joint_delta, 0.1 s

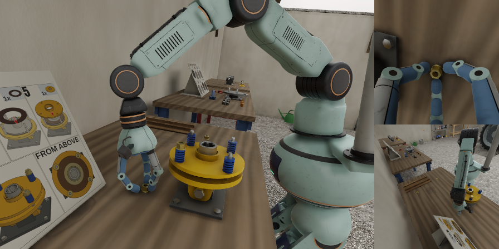R joints -35 51 77 6 57 50, 417 353 837, -24 2 -97, 92 -33 -23, 26, tips 0 -21 146, 18 10 145, -19 11 146. Torso joints 279. Base. Camera 230 812 1145, 20 -94 -28, -97 -24 11

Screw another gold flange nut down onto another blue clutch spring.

R500503499499502503485t500507497i490495496m511494495 B500500500
